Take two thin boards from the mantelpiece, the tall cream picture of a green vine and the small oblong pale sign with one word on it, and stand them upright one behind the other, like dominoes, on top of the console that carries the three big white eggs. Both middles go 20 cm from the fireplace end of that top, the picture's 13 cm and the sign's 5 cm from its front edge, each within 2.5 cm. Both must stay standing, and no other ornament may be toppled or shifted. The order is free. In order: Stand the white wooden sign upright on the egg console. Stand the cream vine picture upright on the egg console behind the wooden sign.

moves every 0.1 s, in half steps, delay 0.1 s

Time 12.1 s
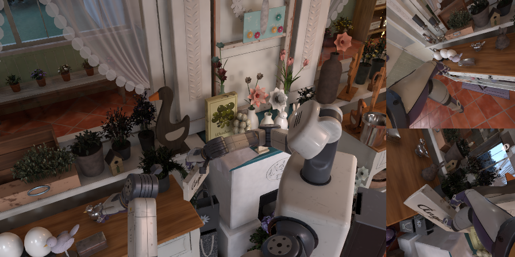C534 R490737510507596526413493549023t516526625i524564625m507564625r490543556l478542551e568712536 L437697414500600500590500456096t515512623i521394624m504394625r487393622l472396602e467695334

R413538443499534498500e376470452
R410542440499538498500t502518494i499492498e373466438
R409542438497538499500e379464427
R409542438497538499500e384462414
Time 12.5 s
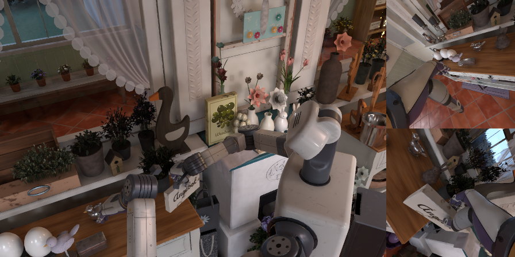C534 R475745500514596523426495567023t516526625i524564625m507564625r490543556l478542551e549707528 L437697414500600500590500456096t515512623i521394624m504394625r487393622l472396602e467695335

R409540438500536500500e393460404
R413540441500534500500e405460396
R425546449500530500500e421472394
R435552458498526501500e440492397
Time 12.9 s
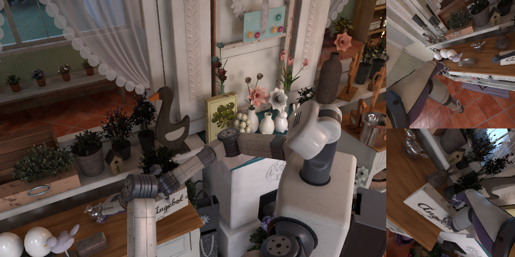C534 R457754488520596518445496583023t517527624i524565625m507565625r490543556l478542551e527700509 L437697414500600500590500456096t515512623i521394624m504394625r487393622l472396602e467695335

R459556474498518501500
R477560486498510501500
R491556495
R499546498
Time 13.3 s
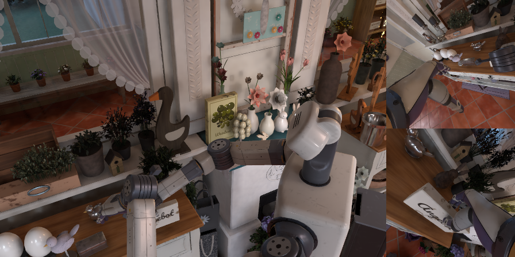C534 R447765481523596514457497590023t517527624i524565626m507565625r490543556l478542551e519701492 L437697414500600500590500456096t515512623i521394624m504394625r487393622l472396602e467695335

R502534499
R500522500
R500512500
hold
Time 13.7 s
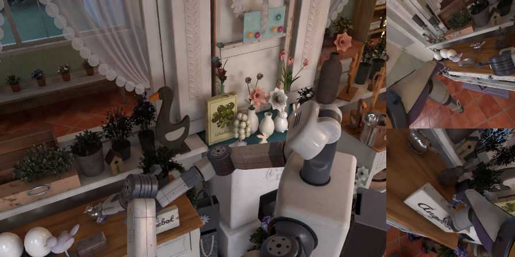C534 R447772481522596514457497590023t517527624i524565625m507564625r490543556l478542551e519704489 L437697414500600500590500456096t515512623i521394624m504394625r487393622l472396602e467695335

hold
Rt500518495
hold
Rt500509498i499496499m500496499
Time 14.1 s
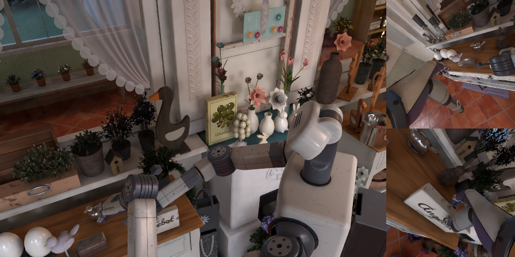C534 R447772481522597514457497590023t516527624i524565625m507564625r490543556l478542551e519704489 L437697414500600500590500456096t515512623i521394624m504394625r487393622l472396602e467695334

Rt501500500i500499500m500499500
Rt500498500i500502500m500502500
Rt500496500i500505500m500504500
R501504502t500491500i500512500m500513500r500499502l500499501
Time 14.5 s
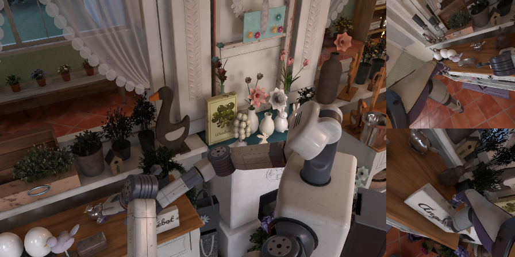C534 R447773481522597514457497590028t516523624i524567626m507566625r490543556l478542551e519704489 L437697414500600500590500456096t515512623i521394624m504394625r487393622l472396602e467695334

Rt499480500i500519500m500520500r500497503l501497503
Rt499485500m500516500r500498506l500498504
Rt499493500r500499504l500500505
Ri500502500r500500503l500499505
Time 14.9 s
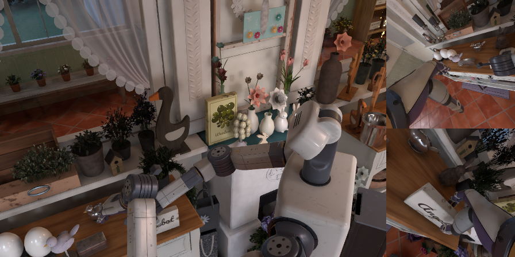C534 R447773481522596514457497590063t515507625i524585626m507585626r490540561l478540555e519705489 L437697414500600500590500456096t515512623i521394624m504394625r487393622l472396602e467695334

Rr500500502l501499504
R500490500r500500502
R500470500r500500502
R500446500r500500502l500500501
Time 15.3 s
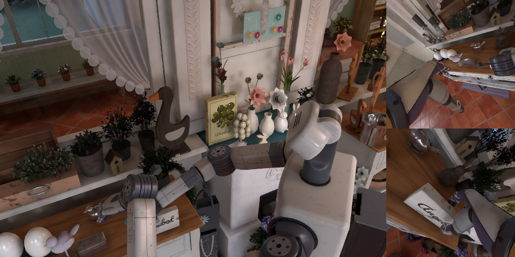C534 R447771481522597514457497590063t515508625i524585626m507586626r490540564l479539559e519703490 L437697414500600500590500456096t515512623i521394624m504394625r487393622l472396602e467695334

R502426499r500500502
R512412508501502502500
R531406522497502503500e515440567
R552410537496500506500e531436591
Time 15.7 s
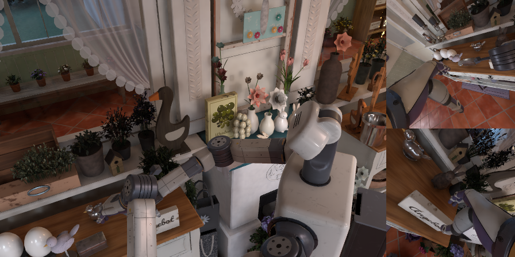C534 R449757482521597514458497591063t515508625i524585626m507586626r490540566l478539560e519697495 L437697414500600500590500456096t515512623i521394624m504394625r487393622l472396602e467695334

R567416548494500507500e544424601
R575426551493500509500e553418597
R577426555493500509500e564412592 Le500502500
R579426554492500508500e575420586
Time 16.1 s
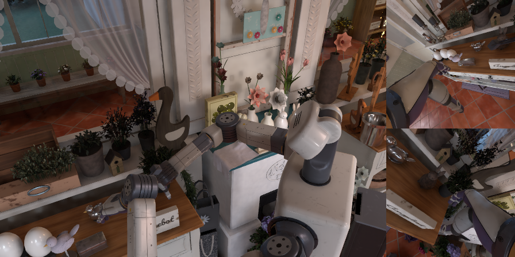C534 R461740491515598510458497591062t515508625i524585626m507586626r490540566l478539560e527683514 L437697414500600500590500456096t515512623i521394624m504394625r487393622l472396602e467695334

R579426554492500508500e580440577
R578428557492500508500e589454574
R577432559494500507500
R574436564494500507500
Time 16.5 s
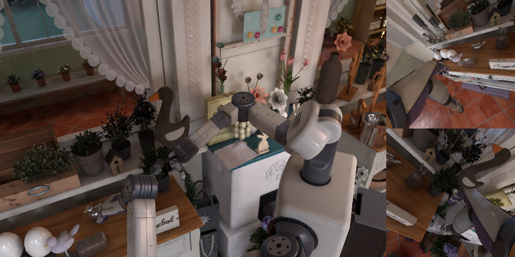C534 R477726502508600505457499590062t515508625i524585626m507586626r490540566l478539560e543669530 L437697414500600500590500456096t515512623i521394624m504394625r487393622l472396602e467695334

R572436570494500507500
R570440575496500506500
R568444580498500505500
R565450583497502503500
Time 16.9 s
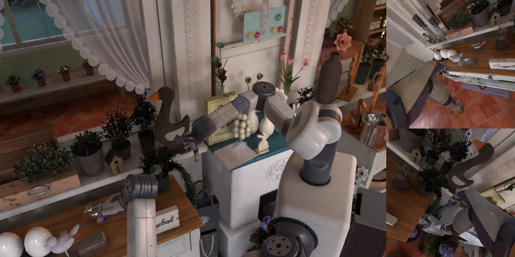C534 R493712518503600502457499590062t515508625i524585626m507586626r490540566l478539560e570664544 L437697414500600500590500456096t515512623i521394624m504394625r487393622l472396602e467696335

R560454588497502503500
R557458591497500503500
R555464596
R551468598
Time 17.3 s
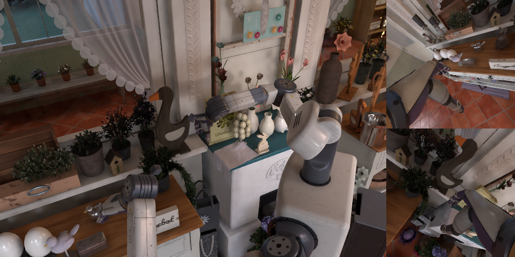C534 R504703536500600500457500591062t515508625i524585626m507586626r490540566l478539560e591665548 L437697414500600500590500456096t515512623i521394624m504394625r487393622l472396602e467696335

R549472603
R547476602500500500500
R546476605
R544476607
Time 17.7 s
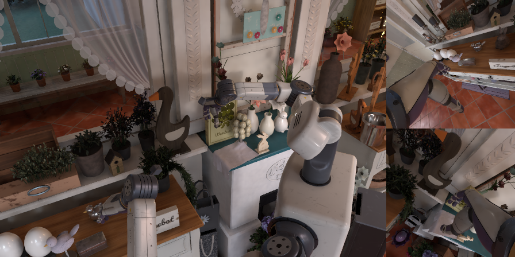C534 R513698554501600500457500590062t515508625i524585626m507586626r490540566l478539560e602668548 L437697414500600500590500456096t515512623i521394624m504394625r487393622l472396602e467696335

R543480608
R538484608
R536486608
R536488613
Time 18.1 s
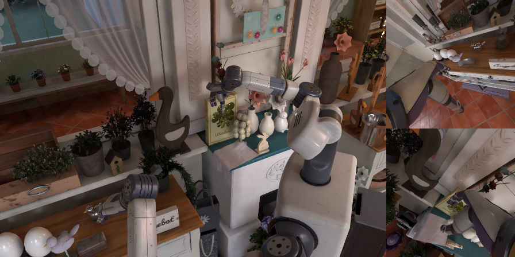C534 R522694579501600500457501590062t515508625i524585626m507586626r490540566l478539560e612670547 L437697414500600500590500456096t515512623i521394624m504394625r487393622l472396602e467696335

R531492613
R528494610
R523498603
R519500592
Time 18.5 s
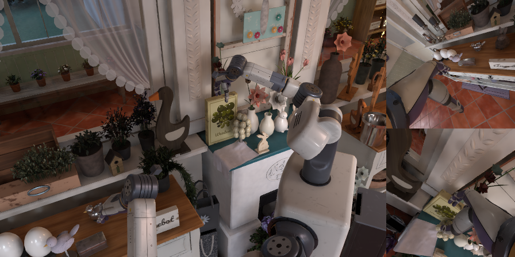C534 R528693601500600499457501590062t515508625i524585626m507586626r490540566l478539560e611670547 L437697414500600500590500456096t515512623i521394624m504394625r487393622l472396602e467696335

R512502577e479488502
R509502563
R507500547
R503502529
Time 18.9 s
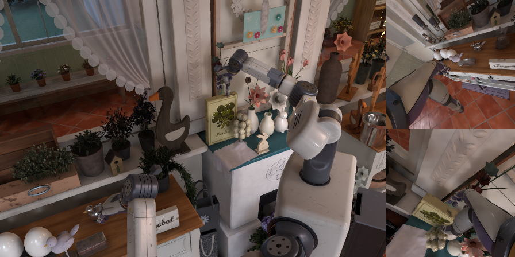C534 R531693615500600500457501590062t515508625i524585626m507586626r490540566l478539560e606668547 L437697414500600500590500456096t515512623i521394624m504394625r487393622l472396602e467696335

R501500513
hold
hold
R496510510
R490524522500502500500
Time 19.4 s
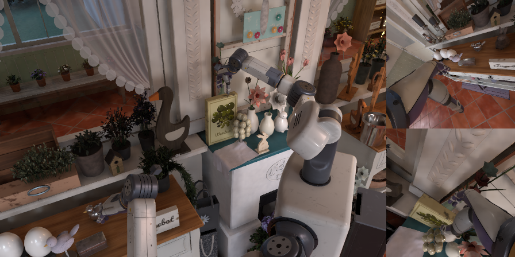C534 R531693616500600500457500590062t515508625i524585626m507586626r490540566l478539560e606668548 L437697414500600500590500456096t515512623i521394624m504394625r487393622l472396602e467696335

R485542528
R487552525
R492556516
R498552505
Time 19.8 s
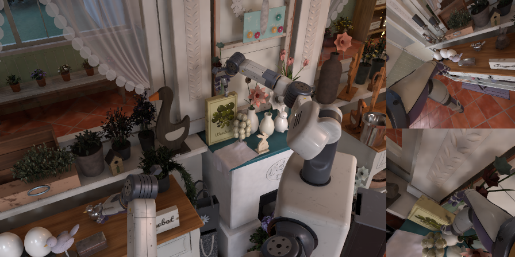C534 R528700621501600500458500591062t515508625i524585626m507586626r490540566l478539560e602669548 L437697414500600500590500456096t515512623i521394624m504394625r487393622l472396602e467696335

R502544499
R502532499501502502500
R500518500
hold
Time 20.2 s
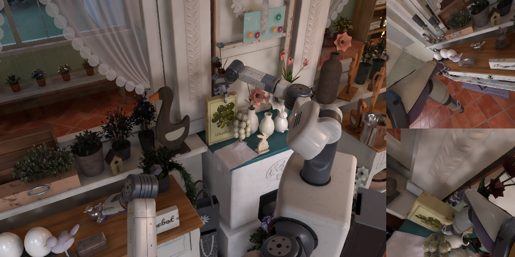C534 R528710622500600500459500591062t515508625i524585626m507586626r490540566l478539560e603672548 L437697414500600500590500456096t515512623i521394624m504394625r487393622l472396602e467696335

hold
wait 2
Rt500504500i500496500m500495500
hold
Rt500504500i500496500m500495500
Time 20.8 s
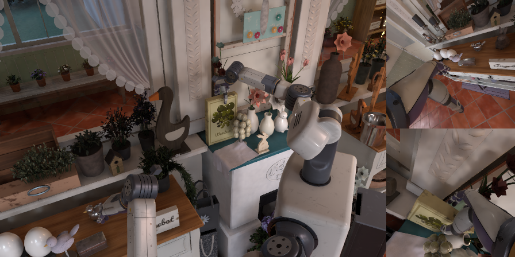C534 R528710622500600500459500591061t515509625i524584626m507585626r490540566l478539560e603672548 L437697414500600500590500456096t515512623i521394624m504394625r487393622l472396602e467696335

Rt500504500i500495500m500495500
Rt500504500i500495500m500495500
Ri500495500m500494500
Rt500504500i500494500m500494500
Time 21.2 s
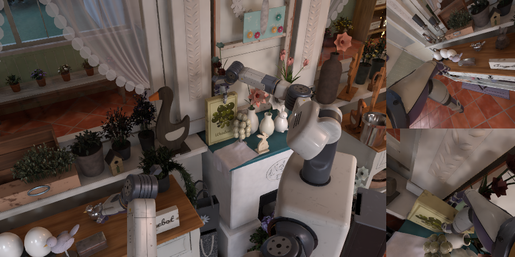C534 R528710622500600500459500591048t515515625i524577626m507577626r490540566l478539560e603672548 L437697414500600500590500456096t515512623i521394624m504394625r487393622l472396602e467696335

Rt500504500i500494500m500494500
Rt500504500i500494500m500494500
Rt500505500i500494500m500494500
Rt500505500i500494500m500494500
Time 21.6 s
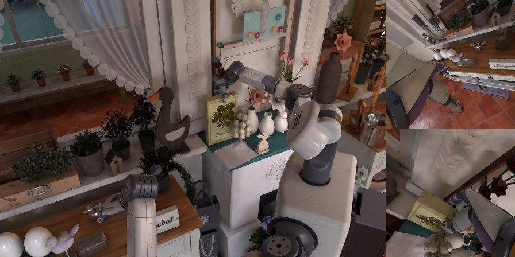C534 R528710622500600500459500591036t515519625i524570626m507569626r490540566l478539560e603672548 L437697414500600500590500456096t515512623i521394624m504394625r487393622l472396602e467696335

Rt500501500i500494500m500499500
Rt500505499i499497499m500497499
Rt501516497i499493498m499493497r500500498l501500498
Rt502526493i498490496m499489495r500500497
Rt502528492i498487496m499487495l501500497
